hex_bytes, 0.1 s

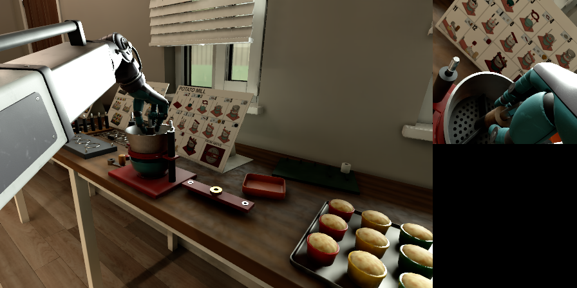R -190 165 655, -1 100 1, 58 0 82, 22, tips 15 26 122, 24 62 123, 7 64 124, -9 31 79, -18 33 70. Base. Camera 331, 1 30 95, 100 -4 0

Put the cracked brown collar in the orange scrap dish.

800800800800800800F028008008008008008008008008008008007F38097FE7EA800800800
